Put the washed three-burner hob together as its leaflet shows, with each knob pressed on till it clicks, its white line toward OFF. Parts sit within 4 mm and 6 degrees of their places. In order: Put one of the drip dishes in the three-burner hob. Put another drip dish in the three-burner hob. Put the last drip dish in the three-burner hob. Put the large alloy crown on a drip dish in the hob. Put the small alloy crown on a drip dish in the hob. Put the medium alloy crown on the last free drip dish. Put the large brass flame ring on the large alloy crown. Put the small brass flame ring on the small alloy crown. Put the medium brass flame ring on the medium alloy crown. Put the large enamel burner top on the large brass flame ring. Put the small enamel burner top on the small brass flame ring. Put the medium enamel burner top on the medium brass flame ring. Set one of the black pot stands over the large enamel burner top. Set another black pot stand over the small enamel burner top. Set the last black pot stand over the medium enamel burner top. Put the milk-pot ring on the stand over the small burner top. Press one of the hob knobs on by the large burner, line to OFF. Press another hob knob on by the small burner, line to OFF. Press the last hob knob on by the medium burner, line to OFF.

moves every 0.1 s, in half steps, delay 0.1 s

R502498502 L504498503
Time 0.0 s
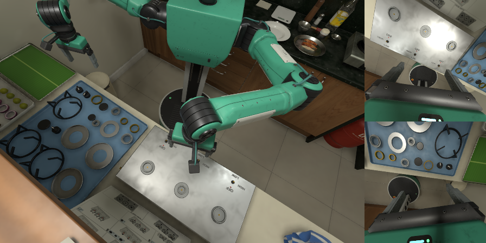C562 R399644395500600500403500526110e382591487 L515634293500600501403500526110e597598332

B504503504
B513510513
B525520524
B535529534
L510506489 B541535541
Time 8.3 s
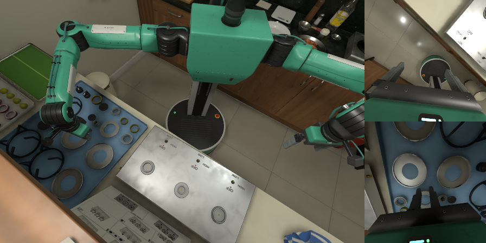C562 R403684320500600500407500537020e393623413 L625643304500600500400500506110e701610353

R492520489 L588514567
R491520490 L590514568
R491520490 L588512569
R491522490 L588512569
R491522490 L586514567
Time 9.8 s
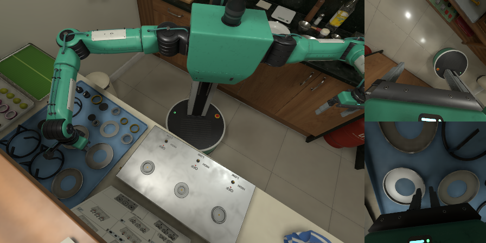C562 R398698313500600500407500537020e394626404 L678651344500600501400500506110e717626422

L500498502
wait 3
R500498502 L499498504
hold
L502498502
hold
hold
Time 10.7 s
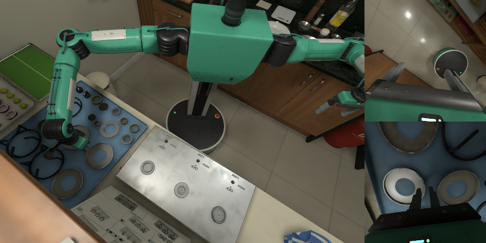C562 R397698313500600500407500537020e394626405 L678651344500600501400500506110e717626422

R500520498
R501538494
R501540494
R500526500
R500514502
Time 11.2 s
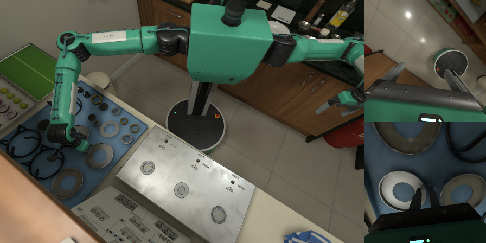C562 R397706312500600500407500537020e394628402 L678651344500600501400500506110e717626422

R501508504
R502504502
hold
hold
R500498502500500500480
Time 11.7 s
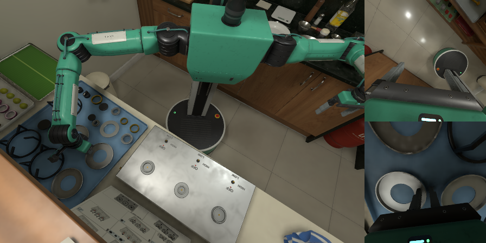C562 R398707312500600500407500537020e394628402 L678651344500600501400500506110e717626422

hold
hold
hold
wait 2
R502484500
R504468499
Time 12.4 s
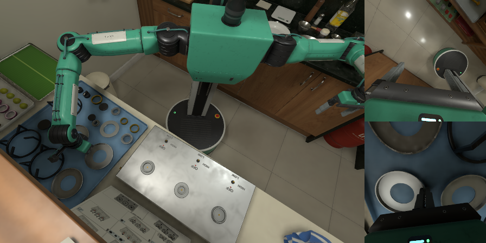C562 R398706312500600500407500537003e394628402 L678651344500600501400500506110e717626422

R513448496
R526432492
R544422481
R563422472
R579436464
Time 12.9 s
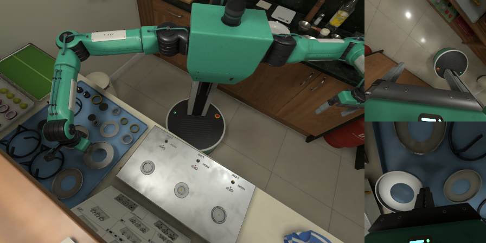C562 R406689308499600500407499537003e395626400 L678651344500600501400500506110e717626422

R590452460e509494445
R596466457
R599474455
R601486456
R601492454498498500500
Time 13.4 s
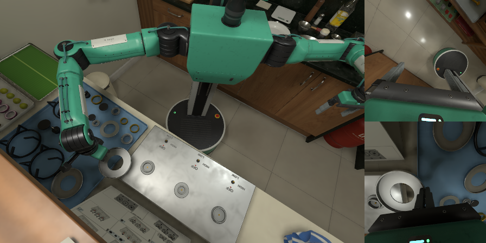C562 R431681296499600500407499537003e399626383 L678651344500600501400500506110e717626422

R601496456
R601498456
R601498456e542500418
R601498454
R601496454
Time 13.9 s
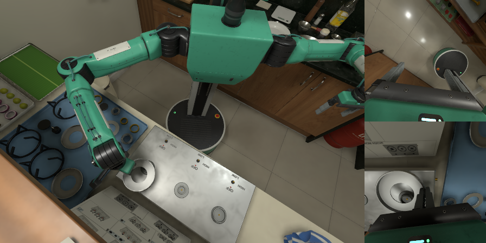C562 R458681284499600500407499536003e409628362 L678651344500600501400500506110e717626422

R601498456498498500500
R599498455
R599498455
R599496455e568498430
R601496456
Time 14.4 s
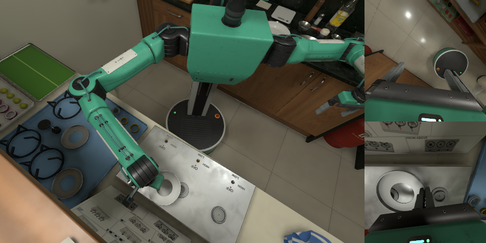C562 R485681271499600500407499536003e425629343 L678651344500600501400500506110e717626422

R601496456498498500500
R599498455
R599498455
R599498455e592496448
R599498455e597492451
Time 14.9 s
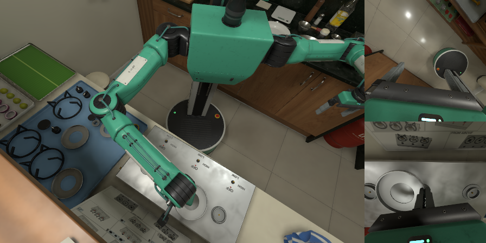C562 R512681259499600500406499535003e448629327 L678651344500600501400500506110e717626423

R597498455
R585500461498498500500
R570500467
R551500476
R533500485
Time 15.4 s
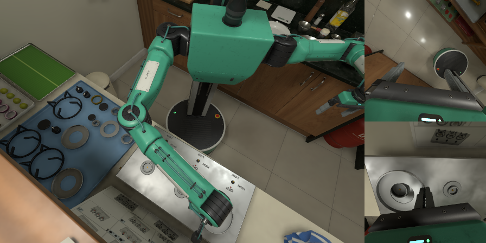C562 R533682249499600500406499534003e470629318 L678651344500600501400500506110e717626423

R515498494
hold
hold
hold
hold
hold
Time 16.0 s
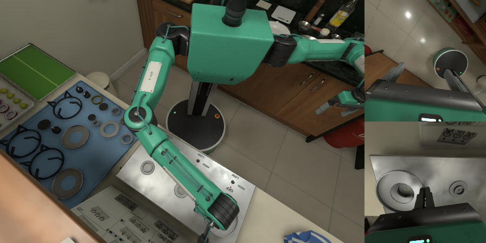C562 R535682248499600500406499534003e473629318 L678651344500600501400500506110e717626423

R496498501
hold
hold
hold
R503522507
R507544509499500496500
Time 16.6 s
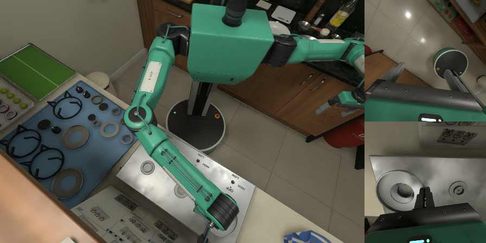C562 R535682248499600500406499534003e473630318 L678651344500600501400500506110e717626423

R505544507e504522499
R500524502e507506497
R500512502e506506499
R499508504e507506497
R497506504e504504499
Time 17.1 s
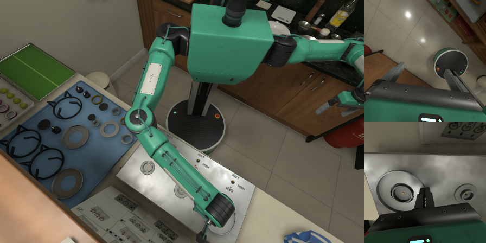C562 R536691249501600499406501534003e472633318 L678651344500600501400500506110e717626423

R498504502e506506499
R498502502
R498502502
R498500502
hold
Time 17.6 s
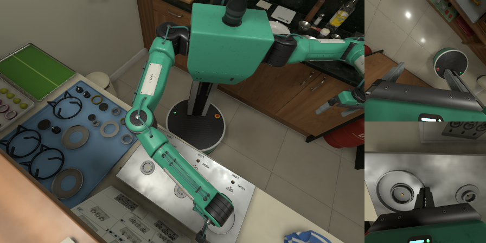C562 R536692249501600500406501534003e473634318 L678651344500600501400500506110e717626423

hold
R498500502500498502517
hold
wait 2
R497492504
R495478503
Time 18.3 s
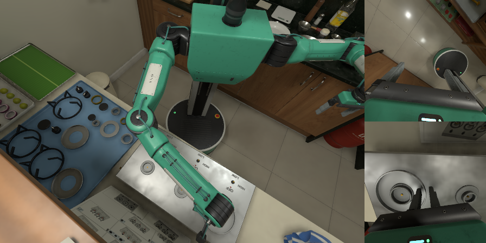C562 R536692249500600500406500533020e473634318 L678651344500600501400500506110e717626423

R482464509
R461456518
R433460527
R409472538e413486526
R397484546
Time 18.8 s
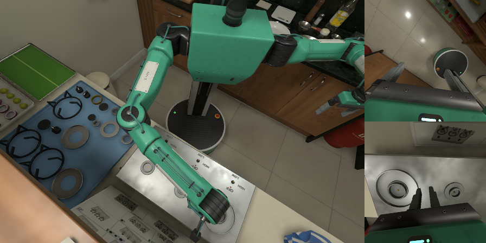C562 R526684253500600499406501533020e458630322 L678651344500600501400500506110e717626423

R395492549502498500500
R396496554
R397500558
R399500560e411498562
R400500563502498500500e416494565
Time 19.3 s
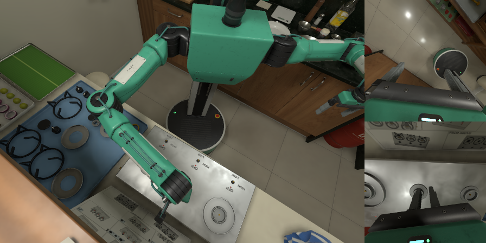C562 R499682266500600499405500532020e432630336 L678651344500600501400500506110e717626423

R400498563e419498572
R400498565e425500575
R399498560e430498578
R397498556502498500500e436492579
R395500549
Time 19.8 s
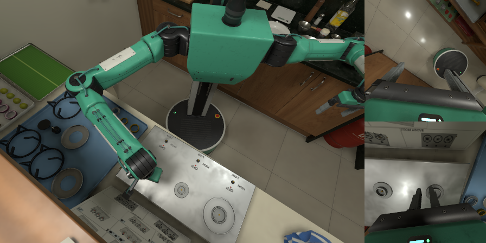C562 R472682282500600499405500531020e412629357 L678651344500600501400500506110e717626423

R392500539
R388502526
R385506511500498500500
R387510498
R387510483e491496519
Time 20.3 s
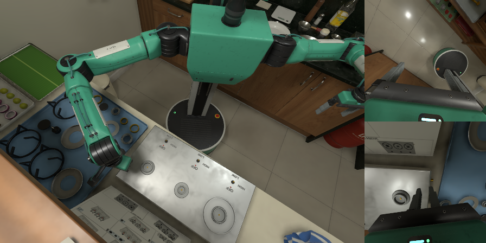C562 R443683289500600500404500530020e403628374 L678651344500600501400500506110e717626422

R389512470e500498500
R395514460500498502500e507500485 Le500498498
R398522455
R403526448
R413532449
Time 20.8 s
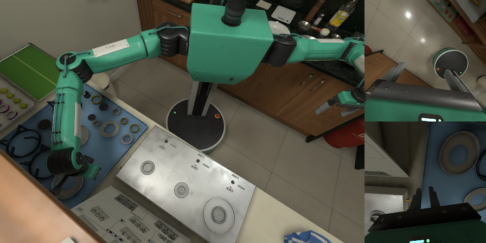C562 R415688279500600500404500529020e404629370 L678651344500600501400500506110e717626422

R430538456
R448536469
R467528478
R484520489
R495508495500498502500
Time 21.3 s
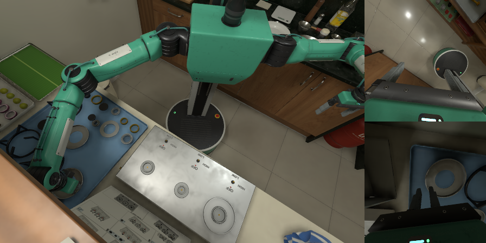C562 R400697270500600500404500529020e409633362 L678651344500600501400500506110e717626423

hold
hold
R502498502
R503512505
R505534507498502498500
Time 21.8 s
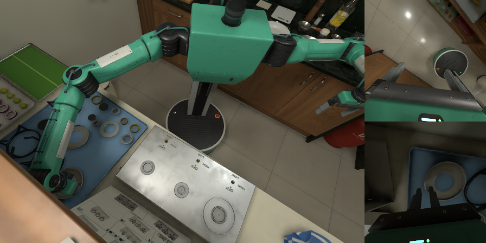C562 R400698269499600500404499528020e410633362 L678651344500600501400500506110e717626423

R505544509
R503536507e503508496
R502520502
R500510500
R500506502
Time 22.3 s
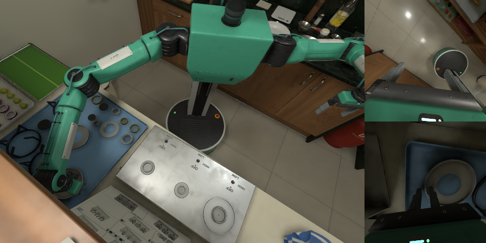C562 R400706270500600499404500529020e410636362 L678651344500600501400500506110e717626423

hold
hold
R502498502500500500480
hold
hold
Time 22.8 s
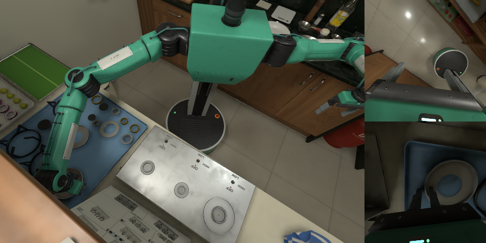C562 R400707270500600500404500529004e410636362 L678651344500600501400500506110e717626423

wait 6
R502498502
hold
hold
hold
R500484502
R500466502
R502442500
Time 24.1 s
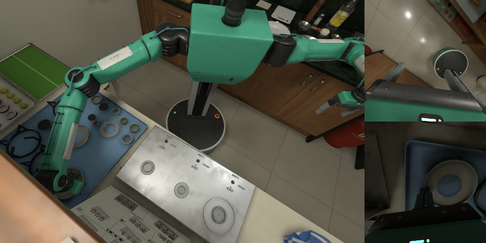C562 R401705270500600500404500529003e409635362 L678651344500600501400500506110e717626423

R508424503
R531416509
R556420515
R584440522502502500500e491480515
R601458525e492484509 Le499498496
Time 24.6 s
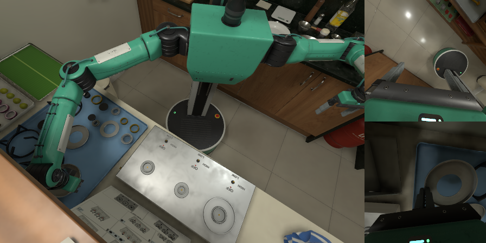C562 R409687272500600499404500529003e406629366 L678651344500600501400500506110e717625423

R612470523e497486504
R612474519500500500500
R616478511
R616486507500502500500
R615494501
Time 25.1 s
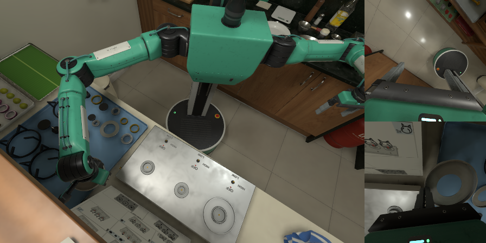C562 R438680277499600499405499530003e408627364 L678651344500600501400500506110e717627422

R616500495
R615502489e540502444
R614502484500502500500e547500439
R613500480e553504436
R613502478e559508435
